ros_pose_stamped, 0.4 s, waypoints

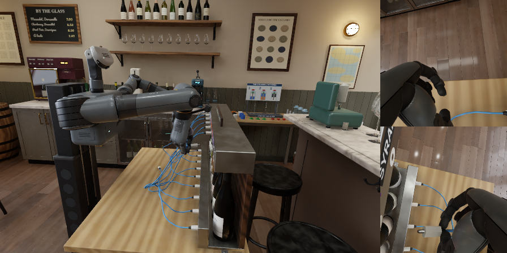R 545 -251 331, 23 59 -77, -43 -65 -63, 0, tips 15 36 108, 24 53 109, 6 45 63, -14 43 56. L 426 469 184, 36 -48 -80, 41 -69 60, 11, tips 17 -27 108, 26 -66 109, 6 -44 75, -13 -40 67. Base. Camera 601 -997 636, -7 96 -28, 100 8 2
right_pose: {position: {x: 0.5447, y: -0.2512, z: 0.3310}, orientation: {x: -0.907, y: 0.250, z: -0.035, w: 0.337}}
right_gripper: {position: 0.0000}
right_thumb: {thumb_x: 0.0150, thumb_y: 0.0362, thumb_z: 0.1079}
right_index: {index_x: 0.0244, index_y: 0.0529, index_z: 0.1094}
right_middle: {middle_x: 0.0056, middle_y: 0.0448, middle_z: 0.0634}
right_ring: {ring_x: -0.0135, ring_y: 0.0427, ring_z: 0.0563}
left_pose: {position: {x: 0.4260, y: 0.4693, z: 0.1838}, orientation: {x: 0.912, y: 0.263, z: 0.112, w: 0.295}}
left_gripper: {position: 0.0113}
left_thumb: {thumb_x: 0.0173, thumb_y: -0.0272, thumb_z: 0.1079}
left_index: {index_x: 0.0257, index_y: -0.0659, index_z: 0.1089}
left_middle: {middle_x: 0.0056, middle_y: -0.0441, middle_z: 0.0752}
left_ring: {ring_x: -0.0131, ring_y: -0.0401, ring_z: 0.0669}
base: {forward: 0.0000, left: 0.0000, turn_left: 0.000}

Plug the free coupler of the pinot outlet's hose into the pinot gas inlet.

right_pose: {position: {x: 0.5890, y: -0.2533, z: 0.3246}, orientation: {x: -0.901, y: 0.275, z: -0.011, w: 0.337}}
right_thumb: {thumb_x: 0.0179, thumb_y: 0.0452, thumb_z: 0.1039}
right_index: {index_x: 0.0235, index_y: 0.0449, index_z: 0.1044}
right_middle: {middle_x: 0.0056, middle_y: 0.0445, middle_z: 0.0640}
right_ring: {ring_x: -0.0134, ring_y: 0.0423, ring_z: 0.0563}
left_pose: {position: {x: 0.4263, y: 0.4695, z: 0.1835}, orientation: {x: 0.912, y: 0.263, z: 0.111, w: 0.295}}
left_index: {index_x: 0.0256, index_y: -0.0662, index_z: 0.1089}
left_middle: {middle_x: 0.0056, middle_y: -0.0437, middle_z: 0.0752}
left_ring: {ring_x: -0.0132, ring_y: -0.0401, ring_z: 0.0670}
